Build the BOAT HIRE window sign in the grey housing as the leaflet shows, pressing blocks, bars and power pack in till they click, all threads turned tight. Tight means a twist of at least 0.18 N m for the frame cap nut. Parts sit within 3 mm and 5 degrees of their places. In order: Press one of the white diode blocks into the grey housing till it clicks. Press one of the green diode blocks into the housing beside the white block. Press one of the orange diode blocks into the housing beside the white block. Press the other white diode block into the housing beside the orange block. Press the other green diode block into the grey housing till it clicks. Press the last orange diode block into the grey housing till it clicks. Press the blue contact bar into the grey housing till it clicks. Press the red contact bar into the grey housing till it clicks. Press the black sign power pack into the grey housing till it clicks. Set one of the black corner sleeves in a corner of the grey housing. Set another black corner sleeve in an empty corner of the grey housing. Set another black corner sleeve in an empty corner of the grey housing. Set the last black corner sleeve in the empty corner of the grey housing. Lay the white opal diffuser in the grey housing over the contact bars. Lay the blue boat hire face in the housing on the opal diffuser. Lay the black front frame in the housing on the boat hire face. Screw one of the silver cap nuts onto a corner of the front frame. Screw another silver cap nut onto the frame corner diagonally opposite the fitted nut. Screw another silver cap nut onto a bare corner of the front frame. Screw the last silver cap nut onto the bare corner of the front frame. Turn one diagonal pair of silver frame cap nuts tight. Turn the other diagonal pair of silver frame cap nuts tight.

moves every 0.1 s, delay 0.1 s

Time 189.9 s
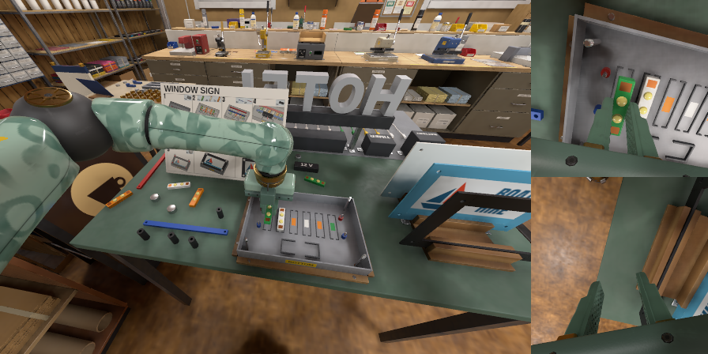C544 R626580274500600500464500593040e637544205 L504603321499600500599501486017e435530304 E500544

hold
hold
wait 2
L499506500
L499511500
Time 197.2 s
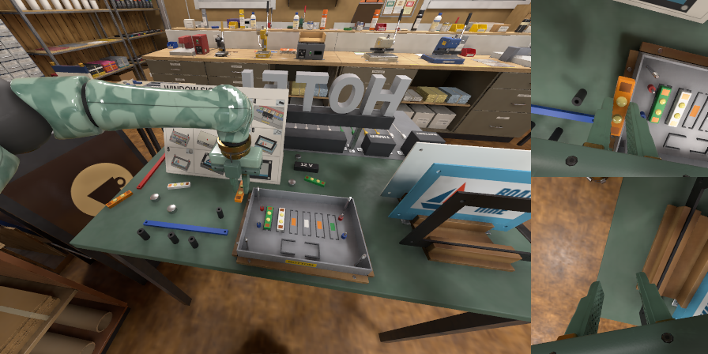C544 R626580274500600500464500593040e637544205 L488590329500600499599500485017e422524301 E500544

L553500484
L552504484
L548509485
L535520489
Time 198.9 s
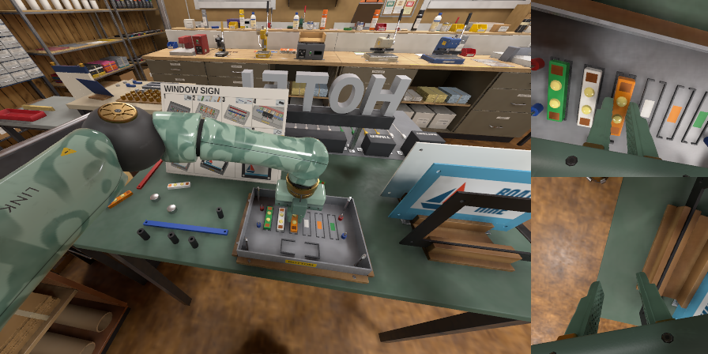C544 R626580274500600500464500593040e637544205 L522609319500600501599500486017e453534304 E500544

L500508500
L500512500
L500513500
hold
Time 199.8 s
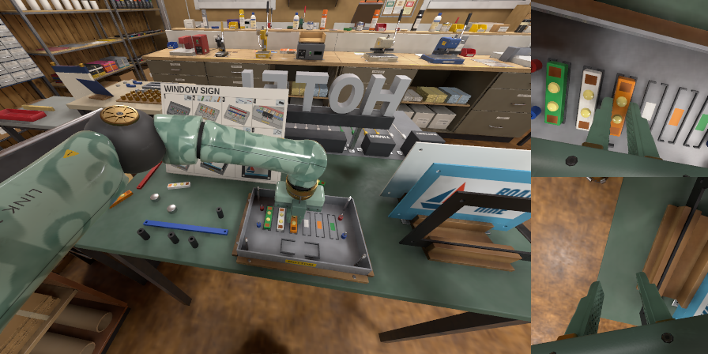C544 R626580274500600500464500593040e636544205 L521609319500600501599500486026e452535304 E500544

L500498498500500500500
hold
hold
hold
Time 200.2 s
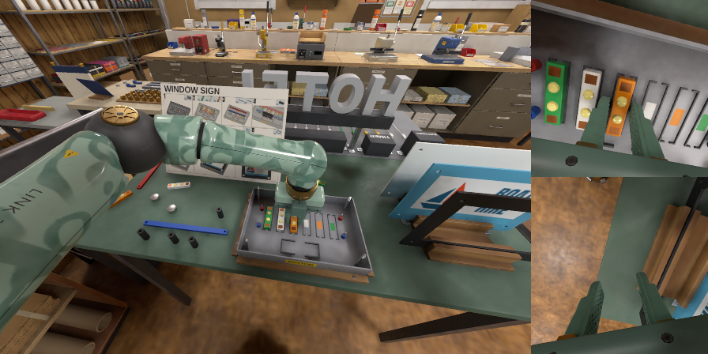C544 R626580274500600500464500593040e636544205 L522609319500600501599500486025e453535304 E500544

hold
L500485500
L499470501500500500513
L493459503500501500500
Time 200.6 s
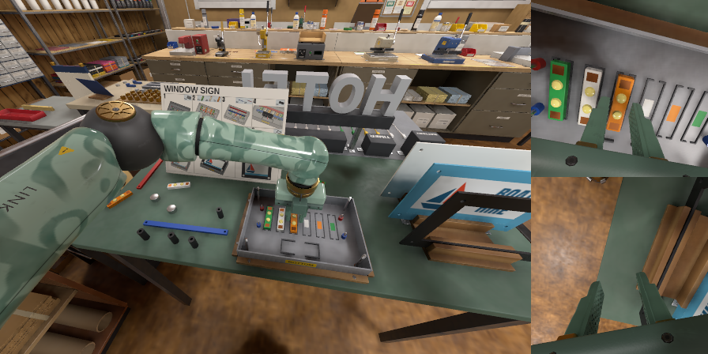C544 R626580274500600500464500593040e636544205 L522605319500600501599500486030e452533304 E500544

L484458505500504500500
L468469511500512500500
L455484516500519501500
L448495519500522501500
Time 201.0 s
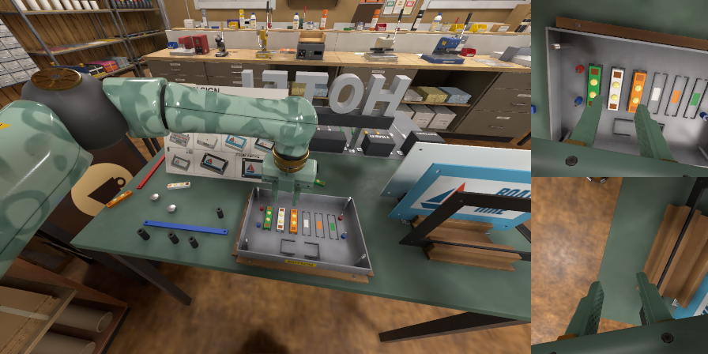C544 R626580274500600500464500593040e636544205 L512590322500600501596500474038e444524304 E500544

L445499519500522501500
L445500519500522501500
L446500519499521501500
L445501519499521501500
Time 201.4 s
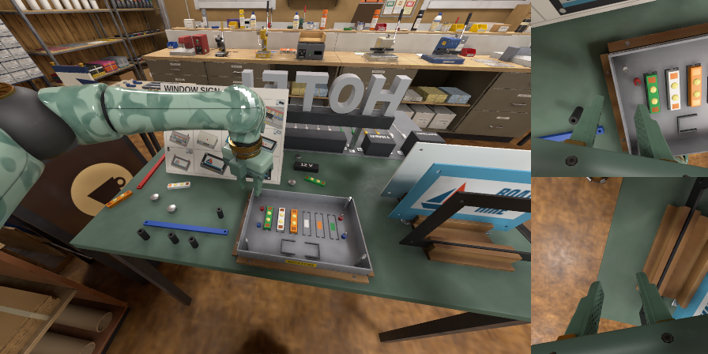C544 R626580274500600500464500593040e637544205 L489589331500600501582500443038e424528302 E500544

L445501519500521501500
L445501519500522501500
L446500519500522501500
L446500519500521501500
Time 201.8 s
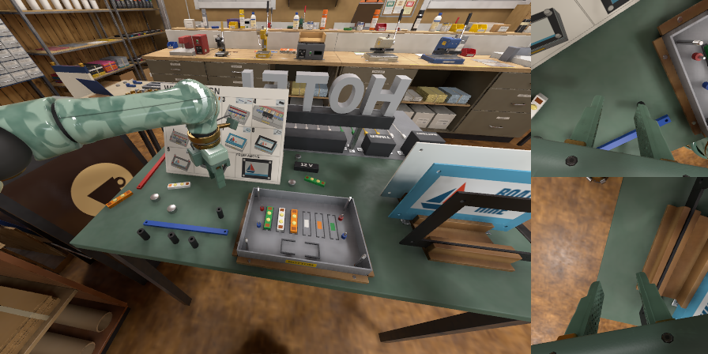C544 R626580274500600500464500593040e637544205 L465590339500600500560500420038e407533297 E500544

L446500519500521501500
L446500519500522501500
L447502518500521501500
L455509515500519501500
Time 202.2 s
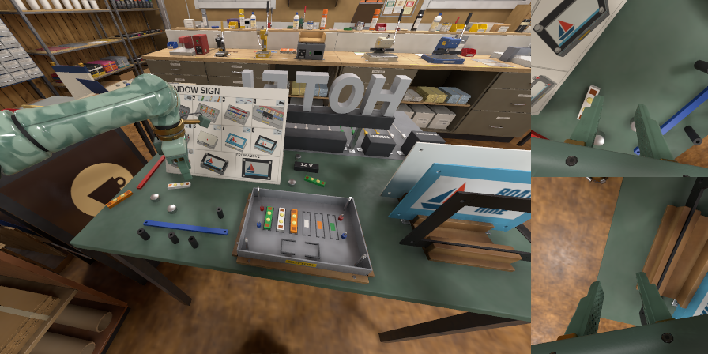C544 R626580274500600500464500593040e637544205 L442590348500600500531500405038e397538292 E500544

L465516512500515501500
L479520507500509500500
L490519503
L497512500
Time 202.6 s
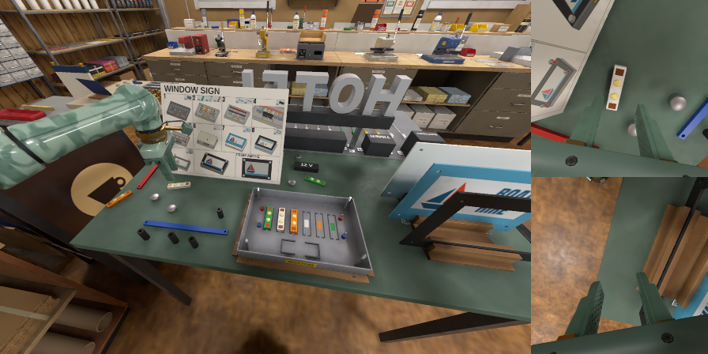C544 R626580274500600500464500593040e637544205 L429597353501600499513499401038e393544289 E500544

hold
hold
hold
hold
L501512502500499501500
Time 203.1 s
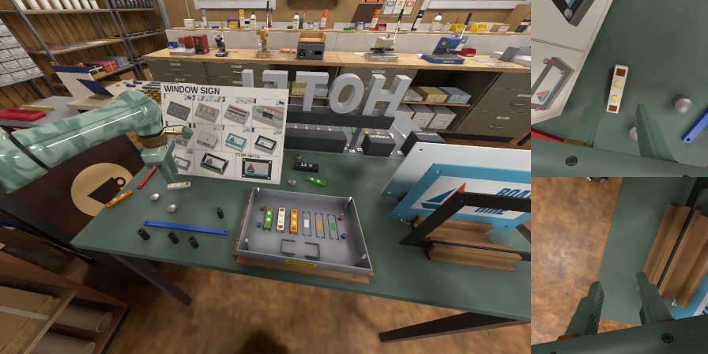C544 R626580274500600500464500593040e637544205 L428599353500600500513500401038e393545289 E500544

L502523503500498501500
L502526502
L501521500500499500500
L500512499
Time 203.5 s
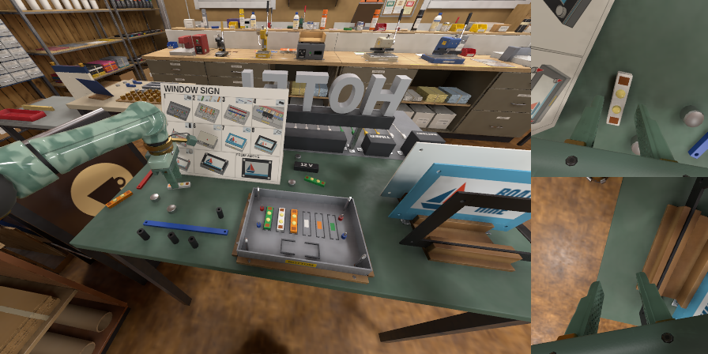C544 R626580274500600500464500593040e637544205 L429607354500600499515500401038e394549289 E500544

hold
hold
L500499500500500500462
hold
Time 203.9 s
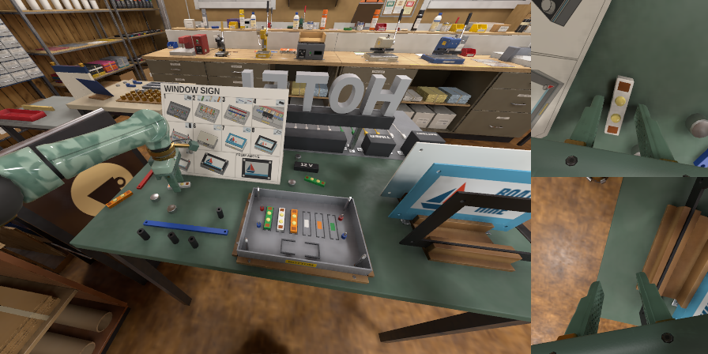C544 R626580274500600500464500593040e637544205 L429610354500600500515500401038e395551289 E500544

hold
hold
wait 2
L500485500
L501469500
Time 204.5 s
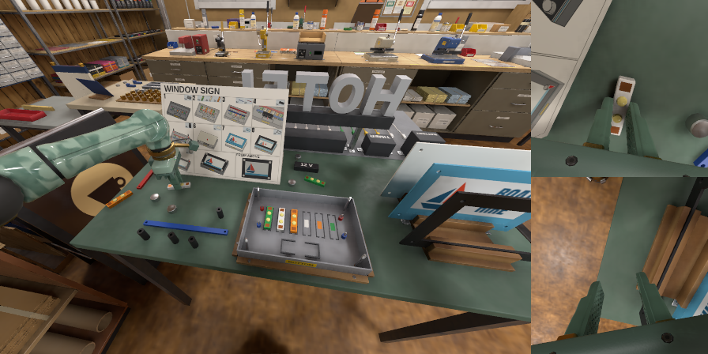C544 R626580274500600500464500593040e637544205 L429610354500600499515500401017e395551289 E500544

L507458497500499500500
L516456494500496500500
L532468489500489500500
L546484484500482499500
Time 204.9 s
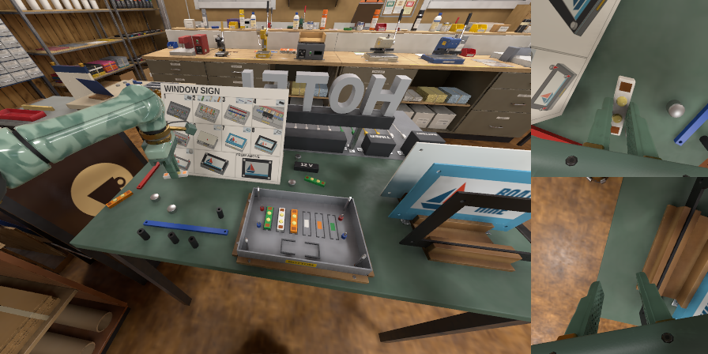C544 R626580274500600500464500593040e637544205 L432594353499600500518500402017e394543290 E500544

L553494481500480499500
L555498480500480499500
L556499480500480499500
L556499480500480499500
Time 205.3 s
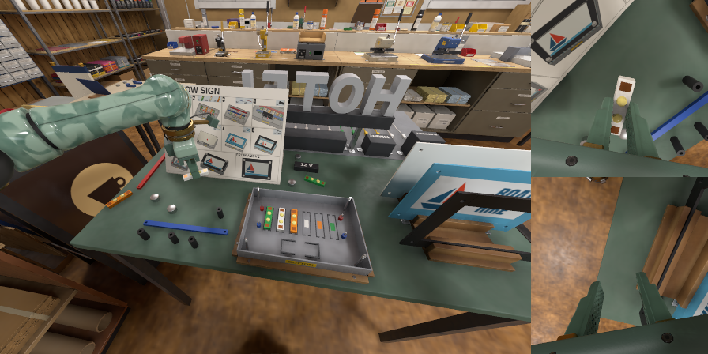C544 R626580274500600500464500593040e637544205 L454590345499600500545500411017e401537294 E500544

L555500481500481499500
L555499481500481499500
L555499480500480499500
L555499480500480499500
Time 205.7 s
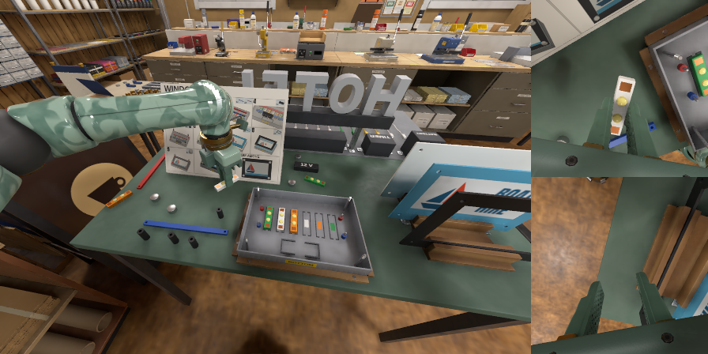C544 R626580274500600500464500593040e637544205 L478590336500600500569500427017e414532300 E500544

L555499480500481499500
L555499480500481499500
L555499480500480499500
L554500481500480499500
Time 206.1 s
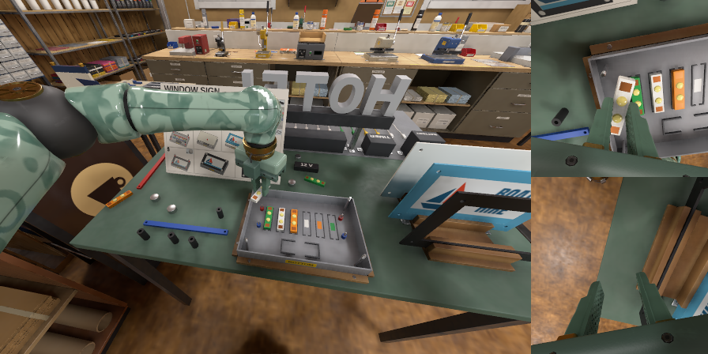C544 R626580274500600500464500593040e637544205 L502590328500600500587500451017e433527304 E500544

L553503481500480499500
L550507482500481499500
L538519486500486500500
L523530491500493500500
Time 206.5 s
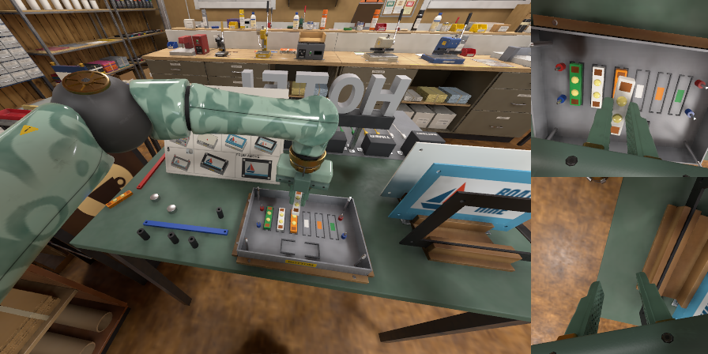C544 R626580274500600500464500593040e636544205 L525591319500600500598500479017e455525302 E500544

L510532495500497499500
L502527499
L499515500
L499505500
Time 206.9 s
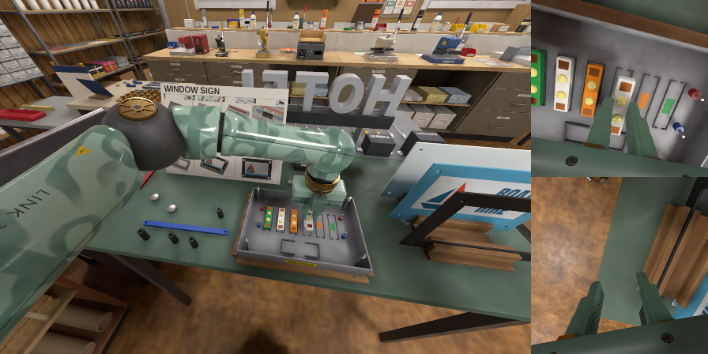C544 R626580274500600500464500593040e637544205 L531604317500600500599500486017e462532302 E500544

hold
hold
hold
hold
L499505500
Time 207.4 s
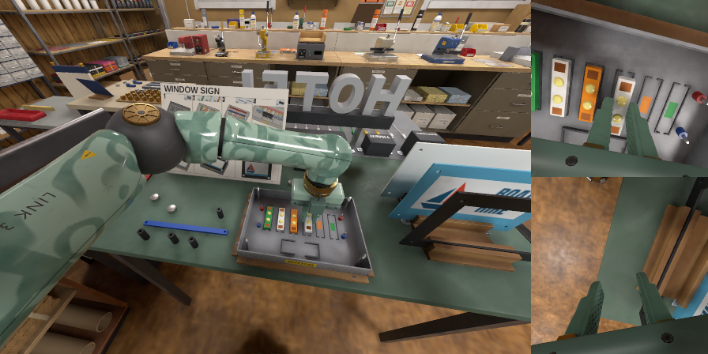C544 R626580274500600500464500593040e636544205 L531605317500600500599500486017e462533302 E500544

L498510501
L499511501
L500509500
L500509500
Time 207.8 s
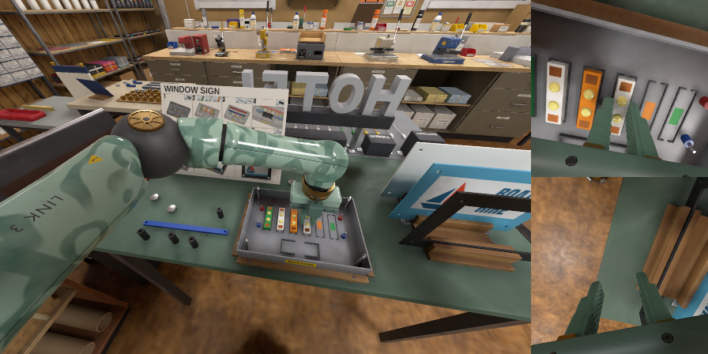C544 R626580274500600500464500593040e637544205 L531609318500600500599500486017e462536302 E500544

L500512500
L500513500
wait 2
L500507500
L500502500500501500510
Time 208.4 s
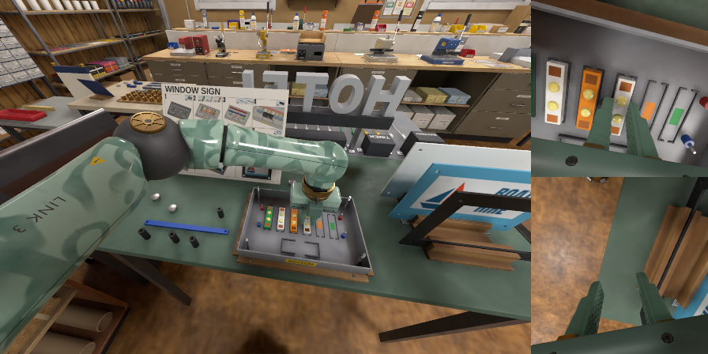C544 R626580274500600500464500593040e637544206 L531609318500600500599500486017e462536303 E500544

L500501500500501500508
hold
hold
hold
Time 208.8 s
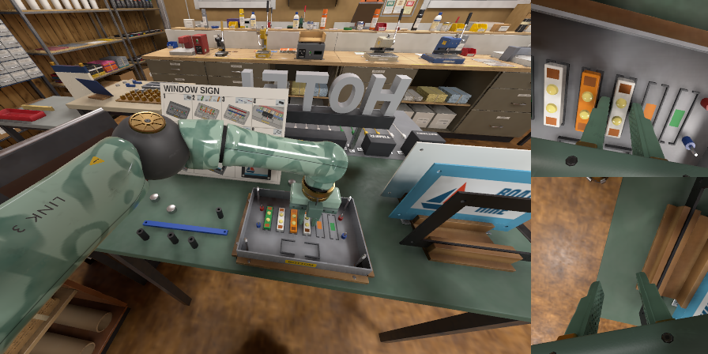C544 R626580274500600500464500593040e636544205 L531610317500600500599500485025e462536302 E500544

hold
hold
hold
R487501504500516500497 L499484500
R474502508500533500497 L499467500
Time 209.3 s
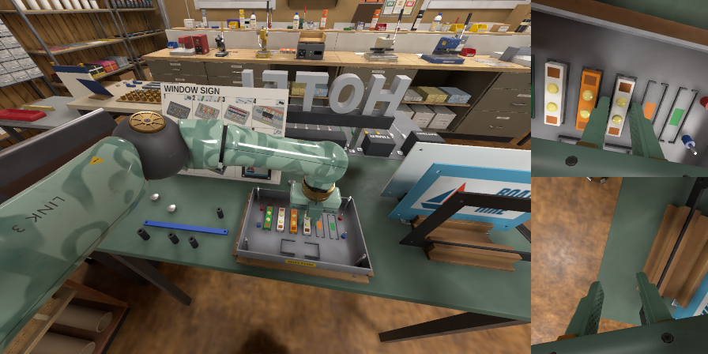C544 R625580274500600500467500594039e636544205 L530609317500600500599500485025e462536302 E500544

R467502510500541500500 L496454500
R466502510500543501500 L490450499500499500500
R466501510500544501500 L473460497500493500500
R466501510500545500500 L456475495500487500500
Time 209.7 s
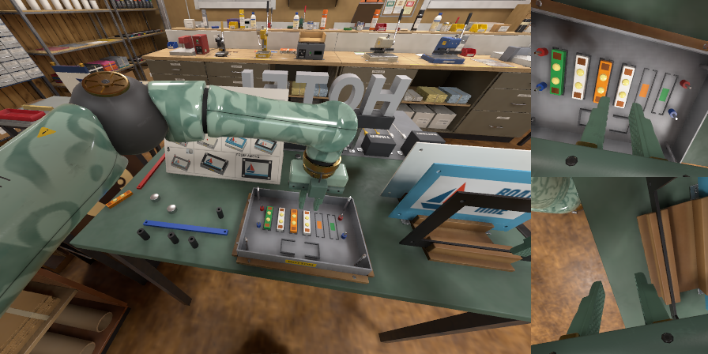C544 R611581278500600500527500596037e638545213 L527589317500600500599500487025e458525302 E500544

R465502511500545500500e503498529 L445488494499485500500e472487501
R465502511500544501500e502495530 L441496494499485501500e446484496
R467502511501544500500 L439500493500485500500
R466502510500545500500 L438501493500484500500
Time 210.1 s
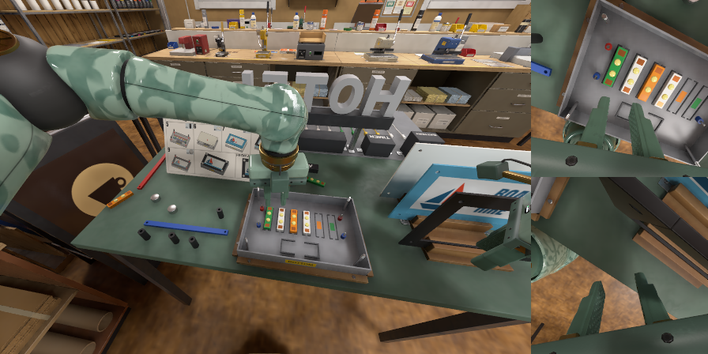C544 R596582283500600499581500559037e640543226 L504585315500600501600500509025e437516301 E500544

R465501510501545501500 L438501494499484500500
R466502510501544501500 L439501493499485500500
R466502510500544501500 L439501493499485501500
R466502511500545501500 L439501493499484501500
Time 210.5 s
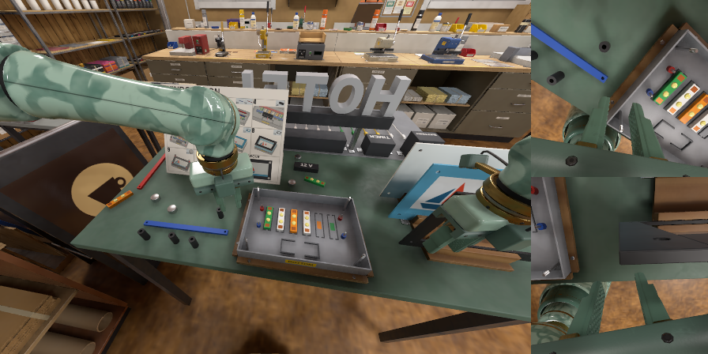C544 R582583288501600500600499497037e638535241 L478585313501600501595499531025e412512294 E500544

R466502511501545500500e485485538 L440502493499484501500
R466502511501544500500e484486538 L440501493500485501500
R467502511500544501500e483490536 L442501494500485501500
R469502512500545501500 L448502494499486501500
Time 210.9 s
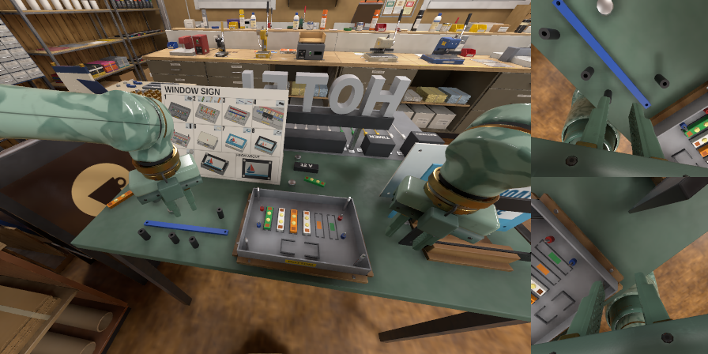C544 R567585293501600500577499436037e633529258 L452585310501600501585499552025e391513281 E500544

R471502513500545501500 L458503495499489501500
R474502513501544501500 L469503496500492501500
R476502514501544500500 L483502498
R478502516500544500500
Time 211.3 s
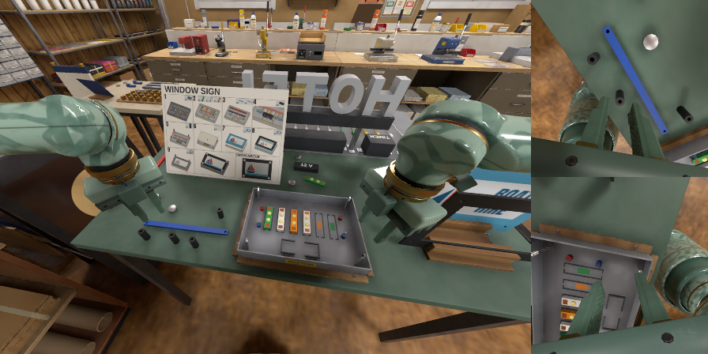C544 R555585298500600500521500402037e624528273 L436586309500600500577499564025e378518268 E500544

R480502517500544501500
R482502518500542501500e484505518
R482502523500530501500e481501518 L500500499
R482502531501516500500
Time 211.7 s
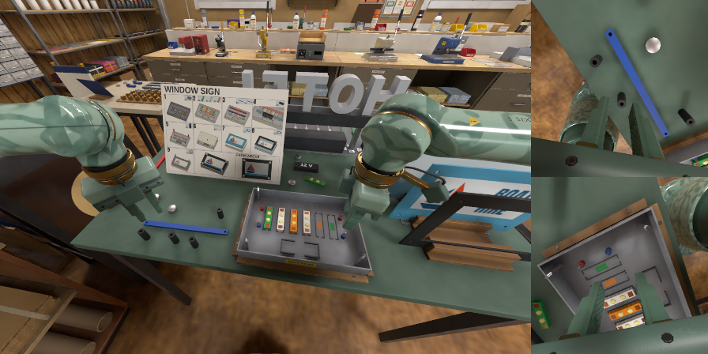C544 R546587306500600499459499409037e616530283 L436586309500600500577500564025e377518267 E500544

R485504542501506500500
R489504551
R497504556
R505504557
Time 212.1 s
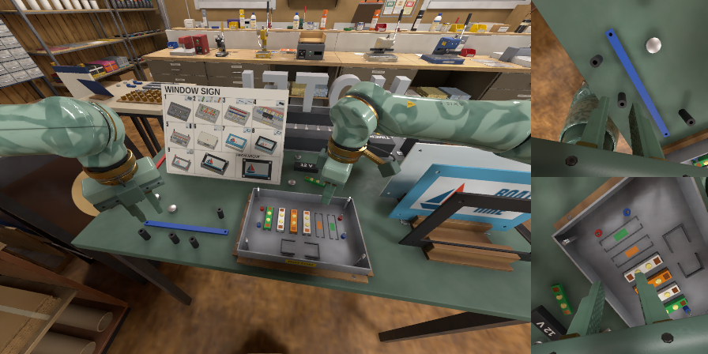C544 R540588326500600499451499413037e605530291 L436587309500600500577500564025e377518267 E500544

R509504557
R509505556
R508511549
R507517538
